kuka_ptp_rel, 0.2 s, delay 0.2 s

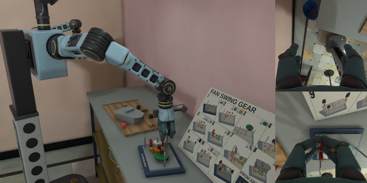R joints -8 102 -31 82 110 -51 100, 343 -615 76, 5 -3 -100, -45 -89 0, 0, tips 18 -7 130, 19 7 130, -19 12 131, -19 -15 131. L joints 114 89 -96 129 -78 104 -48, 342 334 298, 0 0 -100, 0 -100 0, 112, tips 19 66 131, 19 -66 131, -19 -66 131, -19 66 131. Torso joints 742. Base. Camera -240 -1246 555, 54 78 -31, 82 -57 -1

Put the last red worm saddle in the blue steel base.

; hold
